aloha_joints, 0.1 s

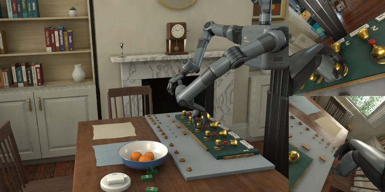R joints 77 91 -124 119 8 -27 102, 505 -322 181, -1 0 -100, 100 4 -1, 31, tips 17 23 123, 26 71 125, 6 71 124, -13 40 67. L joints 74 28 -115 53 -41 75 35, 471 79 86, 0 -1 -100, 96 26 0, 35, tips 19 -21 123, 26 -73 125, 6 -72 124, -13 -41 60. Torso joints 763. Base. Camera 1013 1601 654, -14 -96 -24, -99 16 -3
[1.287, 0.481, -2.011, 0.922, -0.712, 1.306, 0.615, 0.36, 0.019, -0.021, 0.123, 0.026, -0.073, 0.125, 0.006, -0.072, 0.124, -0.013, -0.041, 0.060, 1.346, 1.591, -2.163, 2.075, 0.140, -0.463, 1.772, 0.32, 0.017, 0.023, 0.123, 0.026, 0.071, 0.125, 0.006, 0.071, 0.124, -0.013, 0.040, 0.067, 0.763, 0.000, 0.000, 0.000]

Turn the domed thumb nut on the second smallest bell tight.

[1.288, 0.478, -2.010, 0.919, -0.711, 1.307, 0.617, 0.38, 0.017, -0.020, 0.124, 0.026, -0.072, 0.125, 0.006, -0.074, 0.125, -0.013, -0.040, 0.065, 1.347, 1.590, -2.163, 2.075, 0.140, -0.463, 1.772, 0.32, 0.017, 0.023, 0.123, 0.026, 0.071, 0.124, 0.006, 0.071, 0.124, -0.013, 0.040, 0.067, 0.763, 0.000, 0.000, 0.000]
